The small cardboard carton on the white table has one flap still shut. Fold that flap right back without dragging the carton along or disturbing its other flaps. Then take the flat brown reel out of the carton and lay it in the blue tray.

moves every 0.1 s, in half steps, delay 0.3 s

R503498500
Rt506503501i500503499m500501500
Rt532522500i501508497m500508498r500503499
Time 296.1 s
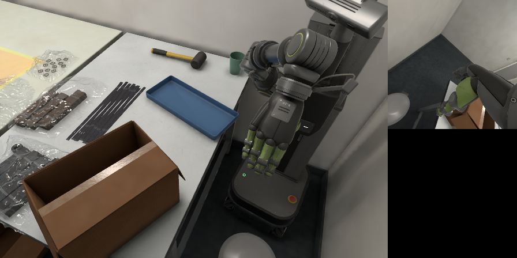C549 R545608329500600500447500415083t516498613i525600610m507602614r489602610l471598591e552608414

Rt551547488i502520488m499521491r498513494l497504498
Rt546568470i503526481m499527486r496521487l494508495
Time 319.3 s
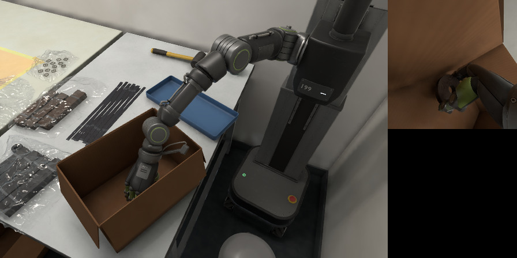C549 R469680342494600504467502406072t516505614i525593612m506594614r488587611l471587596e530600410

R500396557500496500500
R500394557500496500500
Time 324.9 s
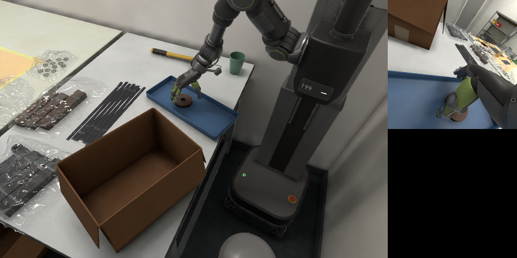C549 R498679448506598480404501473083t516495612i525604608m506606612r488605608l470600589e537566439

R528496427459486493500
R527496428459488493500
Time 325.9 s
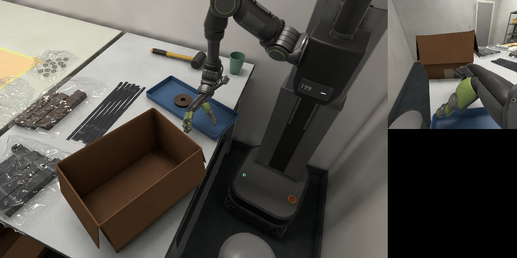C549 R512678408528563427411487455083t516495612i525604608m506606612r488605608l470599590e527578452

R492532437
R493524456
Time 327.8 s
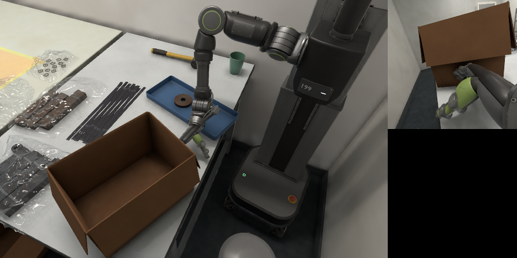C549 R504687378530554421412484456083t516495612i525604608m506604613r488605608l470599590e519602462

R480498478e498518504
R481500479500502500500m500504499
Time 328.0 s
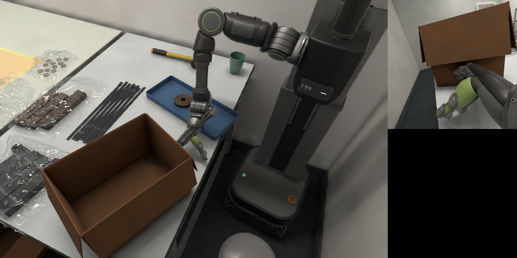C549 R502687376529554421412484456083t516495612i525604608m506604613r488605608l470599590e519603462

R480500480
R481500479501502501500m500504499
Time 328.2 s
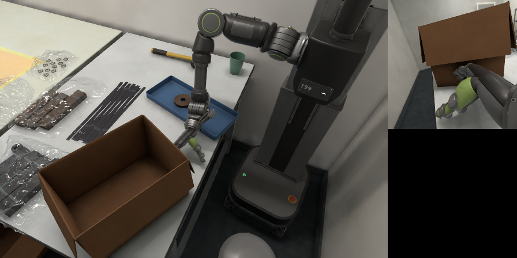C549 R500687375529554421411484456083t516495612i525604608m506604613r488605608l470599590e519604462

R483498481
R491498487
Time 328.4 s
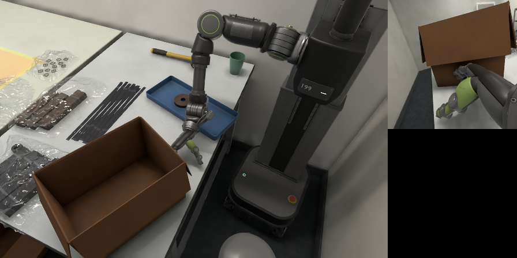C549 R498687372529554421411484457083t516495612i525604608m507605613r488605608l470599590e519606463

R505496506
R527492524
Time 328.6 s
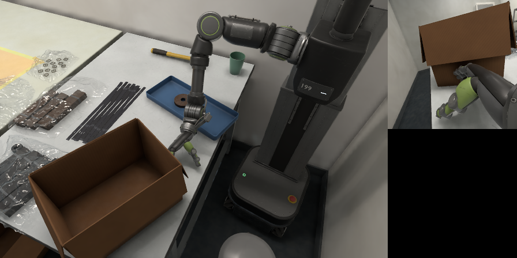C549 R495687370528555421411484457083t516495612i525604608m506606613r488605608l470599590e518607461

R545480538m500500499e511468528
R551466543m500498500e511434501
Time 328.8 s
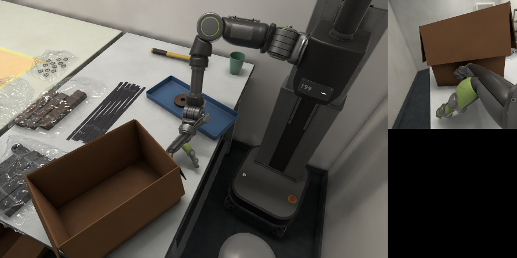C549 R494687369528555421411484457083t516495612i525604608m506606613r488605608l470599590e518607459

R546448542500500500500e515410478
R538438536m500498501e523402466
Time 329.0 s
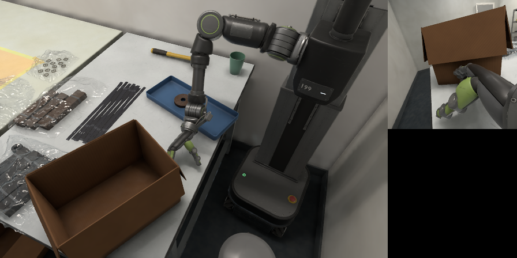C549 R496686371528555421411484458083t516495612i525604608m506608612r488605608l470599590e519606463

R528440528e526410460
R521450521e526430460
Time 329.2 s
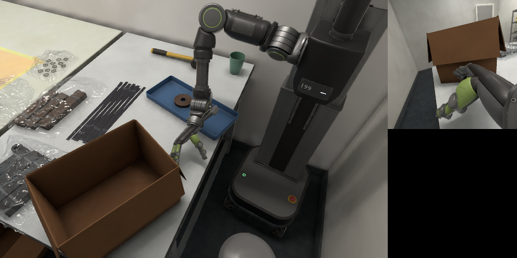C549 R501683376528555421411484458083t516495612i525604608m506607612r488605608l470599590e520600463

R513470512e517460474
hold
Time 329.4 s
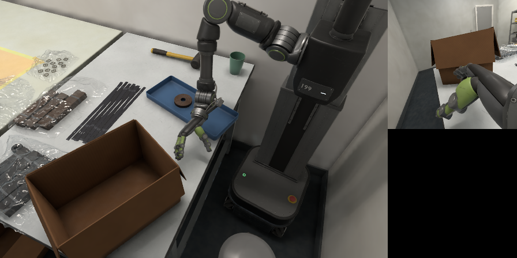C549 R506675380527555421411484458083t516495612i525604608m506606613r488605608l470600590e522590460

hold
hold
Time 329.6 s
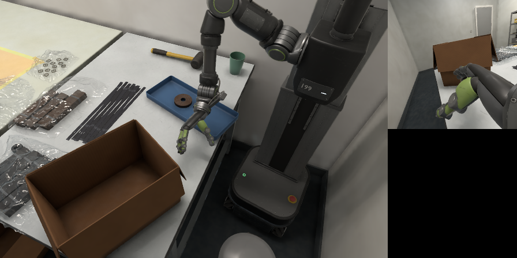C549 R507672382527555421411484458083t516495612i525604608m506605613r488605608l470600589e525583456

hold
hold
